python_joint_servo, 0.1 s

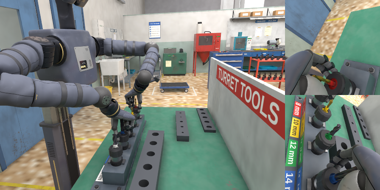R joints 70 71 -99 128 74 -36 -11, 369 -179 118, 0 0 -100, 37 93 0, 42, tips 12 18 124, 25 74 126, 7 75 125, -10 43 56, -22 42 50. L joints 86 22 -112 108 108 -93 -131, 330 118 119, 0 0 -100, 82 -57 0, 42, tips 14 -16 124, 24 -74 126, 6 -73 125, -11 -43 56, -22 -42 51. Torso joints 808. Base. Camera 646 -811 494, -27 92 -29, 96 27 -4
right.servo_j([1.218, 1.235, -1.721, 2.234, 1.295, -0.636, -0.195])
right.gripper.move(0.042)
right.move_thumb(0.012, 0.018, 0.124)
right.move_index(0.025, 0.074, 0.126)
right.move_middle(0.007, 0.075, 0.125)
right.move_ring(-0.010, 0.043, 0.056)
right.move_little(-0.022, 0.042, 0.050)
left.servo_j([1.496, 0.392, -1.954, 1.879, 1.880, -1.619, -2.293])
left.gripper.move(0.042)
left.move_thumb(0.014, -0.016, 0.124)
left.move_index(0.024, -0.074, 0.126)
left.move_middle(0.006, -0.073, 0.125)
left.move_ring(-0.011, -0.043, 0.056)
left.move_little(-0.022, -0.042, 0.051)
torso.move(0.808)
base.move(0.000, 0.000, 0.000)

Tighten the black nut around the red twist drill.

right.servo_j([1.159, 1.248, -1.684, 2.289, 1.013, -0.652, 0.194])
right.gripper.move(0.027)
right.move_thumb(0.019, 0.051, 0.115)
right.move_index(0.022, 0.058, 0.122)
right.move_middle(0.006, 0.059, 0.120)
left.servo_j([1.495, 0.397, -1.953, 1.875, 1.877, -1.615, -2.293])
left.gripper.move(0.027)
left.move_thumb(0.016, -0.036, 0.120)
left.move_index(0.023, -0.062, 0.123)
left.move_middle(0.005, -0.063, 0.122)
